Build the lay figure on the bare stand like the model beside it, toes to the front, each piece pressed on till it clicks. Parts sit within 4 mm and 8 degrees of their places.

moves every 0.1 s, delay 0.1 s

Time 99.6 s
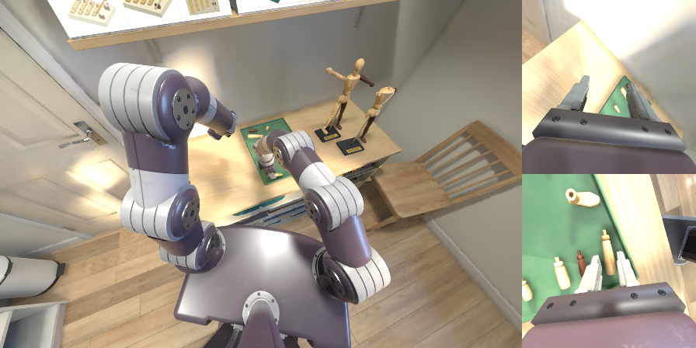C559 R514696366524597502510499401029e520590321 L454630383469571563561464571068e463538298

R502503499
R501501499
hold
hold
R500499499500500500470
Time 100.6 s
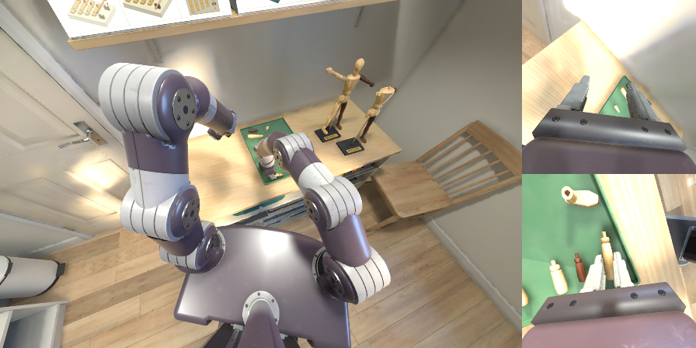C559 R515698366524597502510499401018e520591321 L454630383469571563561464571068e463538298

R502477502502500500500 L521519492494501492500
R506480507505499501500 L529526489492501489500
R511488515509498504500 L537532487491502487500
R516496524514497506500 L542535486490502485500
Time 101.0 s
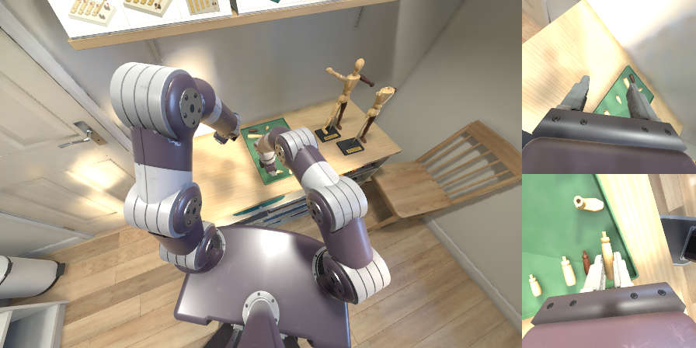C559 R516691367524597505511503401018e521585320 L462638380477579557558464573068e465539302

R519500529519496510500 L546537485490502484500
R519501531522495515500 L548537484490502483500
R518498528522497520500 L547537481490501483500
R518495522521500524500 L546535480490501484500
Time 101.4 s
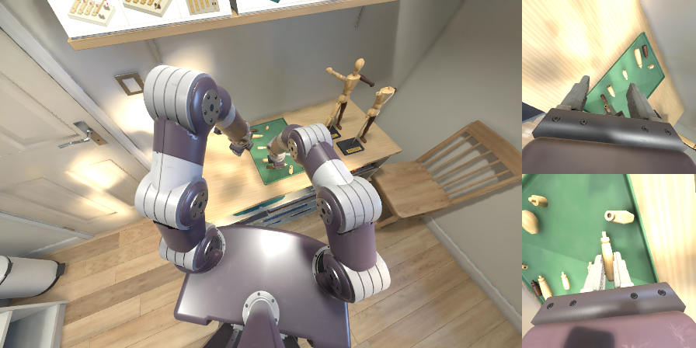C559 R522690377512596526514524404018e530582319 L477651375493588547552463577068e470544309

R520490517520505527500 L547535479490500484500
R522487513518510530500 L546534478490500484500
R521484507515514533500 L546534476489499483500
R518483499510516536500 L544532474489498483500
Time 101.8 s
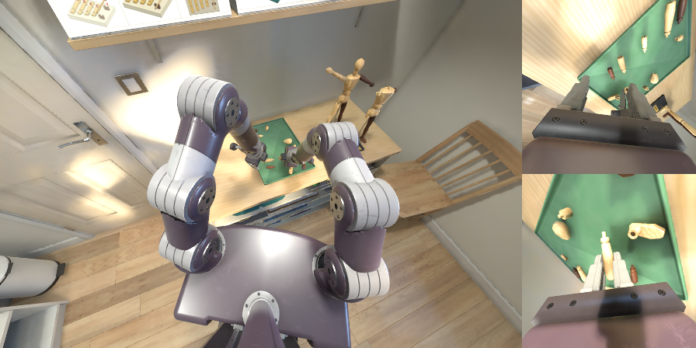C559 R530687387479581556492555417018e545580320 L499668366516593532542464583068e476552316

R514483492506517540500e521504500 L545532473490497483500e521527518
R510483487503516542500e531513499 L545531473491497483500e521529515
R507484485501514541500 L544529476492498484500e522532513
R505486484498512539500 L541528479494498485500
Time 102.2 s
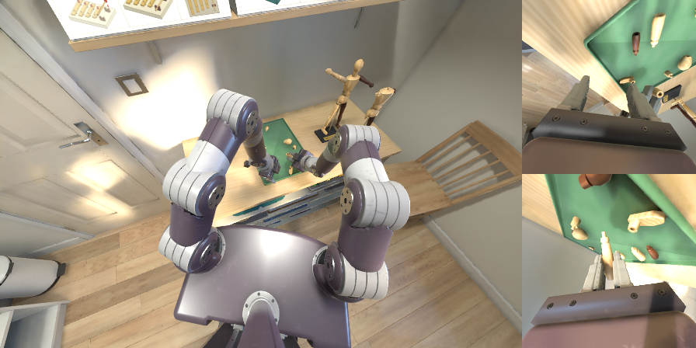C559 R536682386460560570450549429018e558583320 L515681357534592521532467589068e485564322

R503487485496509534500 L536524484497498486500
R501490486496507528500 L530522487499498488500
R500498490497504520500 L524517491500498491500
R500508495499502511500 L517513494501499493500
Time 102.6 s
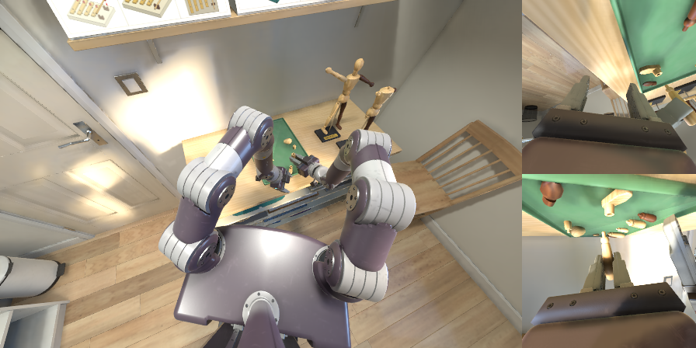C559 R538676380447537576422513439018e566587320 L531692349551585516523469592068e493576325

R499512497 L510508496502500495500
L504503498
R499501499
L499499499
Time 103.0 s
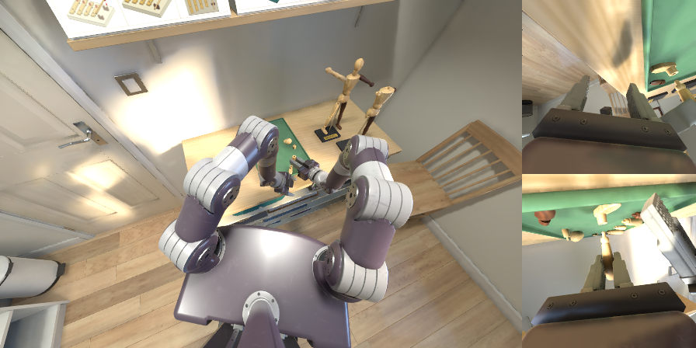C559 R538678378444531577419501441018e567593321 L537697347557580518519466592068e496582325

hold
hold
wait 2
R498499499
hold
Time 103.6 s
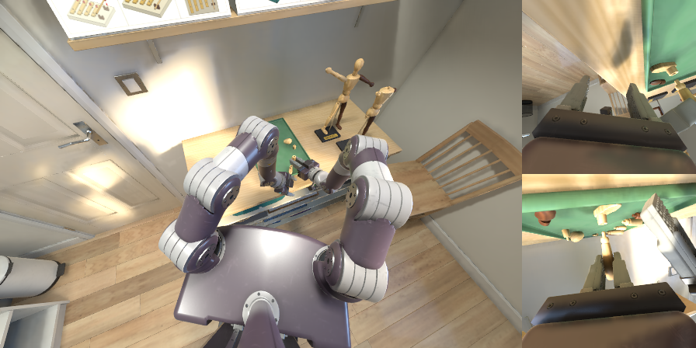C559 R538679378444531577419501441018e567593321 L538697347558580518519466592068e496582325

L499499500
hold
hold
hold
R499502500
